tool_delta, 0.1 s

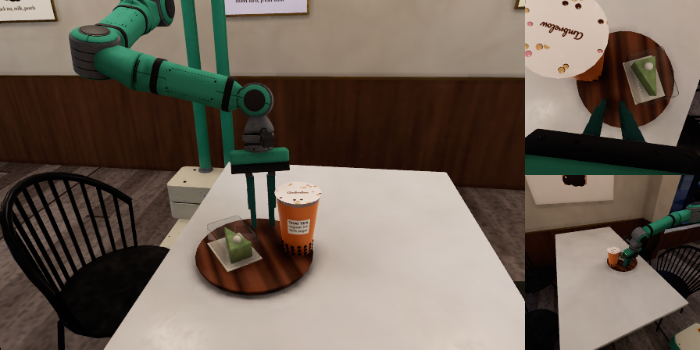R -14 462 715, 2 97 -26, -100 0 -9, 30. Camera 1249, -1 43 90, 100 3 0

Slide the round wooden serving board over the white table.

R506503478497501508500
